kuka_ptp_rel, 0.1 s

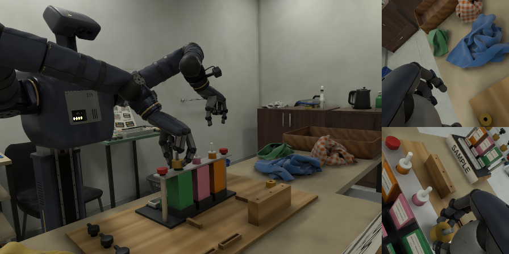R joints 113 25 -116 107 70 -49 67, 542 -9 964, 0 0 -100, 90 44 0, 23, tips 15 27 124, 24 65 125, 5 65 125, -10 42 56, -22 41 51. L joints 129 44 -125 114 89 -103 138, 478 295 1026, 0 0 -100, -18 -98 0, 36, tips 15 -12 124, 15 -82 126, 6 -43 74, -10 -40 66, -21 -39 60. Torso joints 647. Base. Camera 1003 -551 1153, -60 79 -14, 80 60 -5

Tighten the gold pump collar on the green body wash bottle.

R: PTP_REL {A1 0.31, A2 -3.49, A3 0.08, A4 -1.37, A5 1.05, A6 -6.90, A7 10.41}
R: GRIP(7.7)
L: PTP_REL {A1 -0.06, A2 0.03, A3 -0.04, A4 0.00, A5 -0.07, A6 0.07, A7 0.00}
L: GRIP(35.2)
